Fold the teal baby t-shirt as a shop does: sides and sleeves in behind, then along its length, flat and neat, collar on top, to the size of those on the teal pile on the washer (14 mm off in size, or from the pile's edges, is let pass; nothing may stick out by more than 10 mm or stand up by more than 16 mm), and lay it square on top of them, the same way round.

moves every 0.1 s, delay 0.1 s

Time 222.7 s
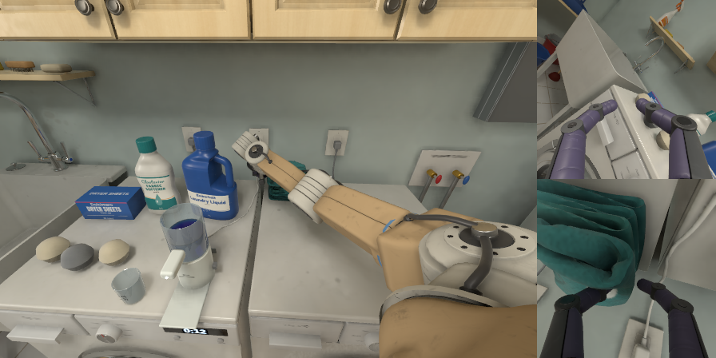C533 R504608431530575559405530511028t500477646i500522647e527569342 L367608273442508581543419539024t500521646i500480646e436618169 E455531

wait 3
Rt500501500i500499500
Rt500503499i500496499
R502498499t500507498i500490497
R503497499t500503499i500496499
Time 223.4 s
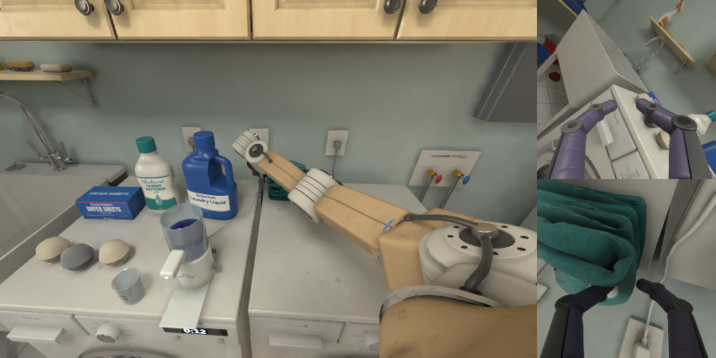C533 R504608431530575559405530511024t500479646i500520646e528569342 L367608273442508581543419539024t500521646i500480646e436618169 E455531

Rt500510497i500487496
R501497498t500517493i500478490
R501496497t500519492i500475487
Rt500516493i500479489
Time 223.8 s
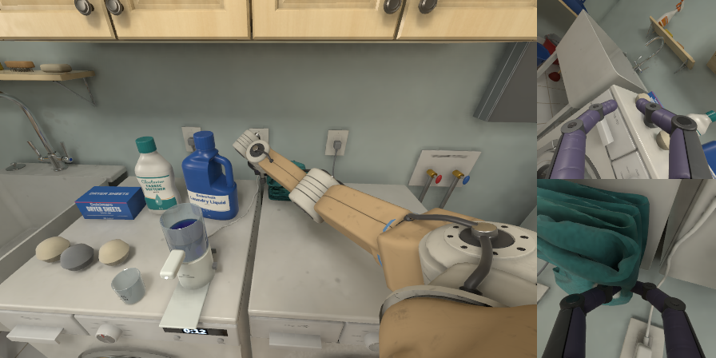C533 R505607431530575559405530511003t500488643i500507642e528570342 L367608273442508581543419539024t500521646i500480646e436618169 E455531

R501497498i500480490
R501496499
R500496498t500515493i500479489
Rt500516493
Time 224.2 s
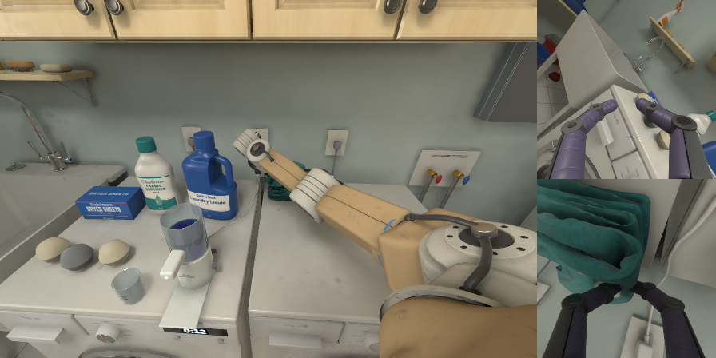C533 R505606431530575559405530511002t500489643i500508643e528569342 L367608273442508581543419539024t500521646i500480646e436618169 E455531

R501497498
R501497498i500478489
Rt500516492i500478488
Rt500517492i500477488
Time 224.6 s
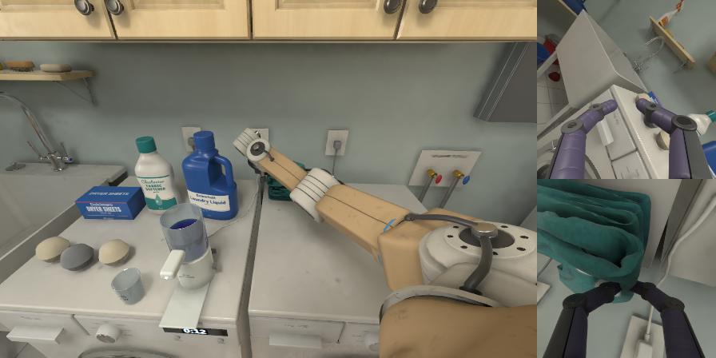C533 R505606431530575559405530511002t500489644i500508644e528569342 L367608273442508581543419539024t500521646i500480646e436618169 E455531

hold
hold
hold
Ri500476487
R501498498
hold
Rt500518491
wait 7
R503490498500500501500
R505483498500500503500
R506479497500501504500
